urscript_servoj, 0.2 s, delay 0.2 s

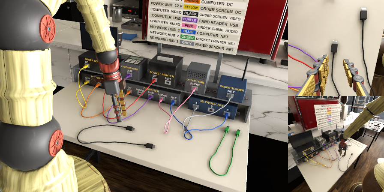R joints -34 12 36 100 -18 33 102, 470 239 77, 10 -14 -98, -80 -61 1, 36. Torso joints 172. Base. Camera -83 -434 682, 62 60 -51, 71 -70 3
servoj([-0.5918, 0.2098, 0.6271, 1.7472, -0.3205, 0.5780, 1.7813])
rq_move(185)
set_torso([0.172])
set_base([0.000, 0.000, 0.0000])

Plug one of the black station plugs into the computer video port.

servoj([-0.5688, 0.2356, 0.6370, 1.7156, -0.3478, 0.5824, 1.8793])
